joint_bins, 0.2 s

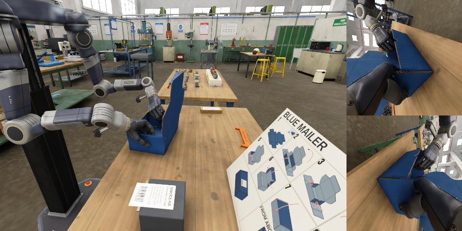R joints 46 6 -50 93 42 -61 -104, 500 -105 846, 62 -4 -78, 6 100 0, 3, tips 14 31 124, 20 50 125, 4 49 122, -13 49 119, -27 49 109. L joints 49 17 -52 84 60 -65 -113, 522 125 847, 61 -10 -79, 8 99 -6, 16, tips 10 -31 122, 19 -62 125, 4 -61 123, -12 -60 122, -27 -61 109. Torso joints 639. Base. Camera 681 -725 1262, -11 91 -41, 99 12 0

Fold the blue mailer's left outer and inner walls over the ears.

128 128 128 128 128 128 128 0 128 128 128 128 128 128 128 128 128 128 128 128 128 128 128 130 127 129 127 131 127 124 1 129 128 129 128 129 128 128 128 128 128 133 127 128 128 128 128 128 128 128
